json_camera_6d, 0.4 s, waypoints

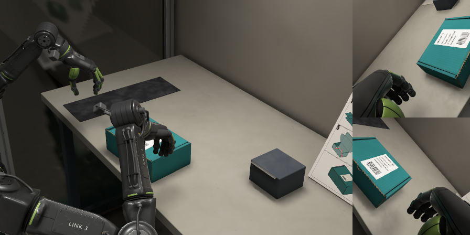R -68 105 1400, 2 84 54, 54 -47 70, 46, tips 15 16 124, 21 78 125, 4 77 125, -13 78 122, -27 80 109. L -294 -87 1705, -1 86 50, -98 10 -19, 46, tips 15 -16 124, 21 -77 126, 4 -77 125, -12 -78 122, -28 -81 110. Base. Camera 960, 1 -86 -50
{"right": {"position": [-0.068, 0.105, 1.400], "rotation": [-0.842, -0.277, 0.462, 0.539, -0.467, 0.701], "gripper": 0.046, "thumb": [0.015, 0.016, 0.124], "index": [0.021, 0.078, 0.125], "middle": [0.004, 0.077, 0.125], "ring": [-0.013, 0.078, 0.122], "little": [-0.027, 0.080, 0.109]}, "left": {"position": [-0.294, -0.087, 1.705], "rotation": [0.214, 0.492, -0.844, -0.977, 0.103, -0.188], "gripper": 0.046, "thumb": [0.015, -0.016, 0.124], "index": [0.021, -0.077, 0.126], "middle": [0.004, -0.077, 0.125], "ring": [-0.012, -0.078, 0.122], "little": [-0.028, -0.081, 0.110]}, "base": [0.000, 0.000, 0.000]}

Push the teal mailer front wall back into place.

{"right": {"position": [-0.047, 0.105, 1.379], "rotation": [-0.866, -0.262, 0.426, 0.500, -0.424, 0.755], "gripper": 0.047, "thumb": [0.015, 0.016, 0.124], "index": [0.021, 0.078, 0.125], "middle": [0.004, 0.077, 0.125], "ring": [-0.013, 0.079, 0.122], "little": [-0.027, 0.080, 0.109]}, "left": {"position": [-0.294, -0.087, 1.704], "rotation": [0.214, 0.492, -0.844, -0.977, 0.103, -0.188], "gripper": 0.046, "thumb": [0.015, -0.016, 0.124], "index": [0.021, -0.077, 0.125], "middle": [0.004, -0.078, 0.125], "ring": [-0.012, -0.077, 0.122], "little": [-0.028, -0.081, 0.110]}, "base": [0.000, 0.000, 0.000]}
